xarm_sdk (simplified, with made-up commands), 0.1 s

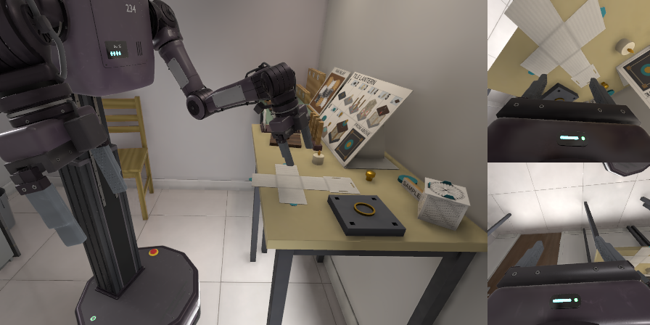R 406 -384 1092, 28 5 -96, -36 93 -5, 104. L 605 84 1011, 36 11 -93, 38 89 26, 85. Base. Camera 674 -575 1299, -30 84 -45, 94 35 3
right.set_servo_cartesian([405.8, -384.3, 1091.7, -176.9, 16.1, -158.0])
right.set_gripper_position(804)
left.set_servo_cartesian([605.5, 84.4, 1010.9, 164.6, 16.3, 152.4])
left.set_gripper_position(657)
base.move(0.0, 0.0, 0.0)

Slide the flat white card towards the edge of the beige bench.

right.set_servo_cartesian([411.0, -365.1, 1080.4, -170.0, 23.3, -143.2])
left.set_servo_cartesian([605.0, 94.9, 1003.4, 150.6, 16.9, 133.3])
base.move(-0.1, 0.0, 0.0)
